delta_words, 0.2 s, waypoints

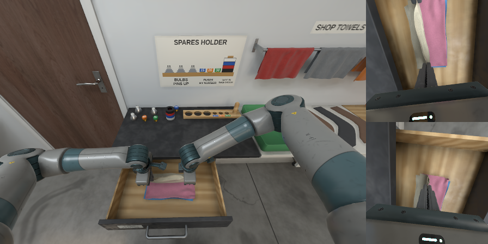R 26 681 333, 0 99 17, 2 17 -99, 3. L -160 680 329, 0 99 17, 2 17 -99, 3. Base. Head 0 42. Camera 1434, 0 67 74, 100 0 0

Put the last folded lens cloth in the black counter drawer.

R right 1 down 15 near 18 tipaway 3 open 2 L down 14 near 18 tipaway 3 open 2 B500500500
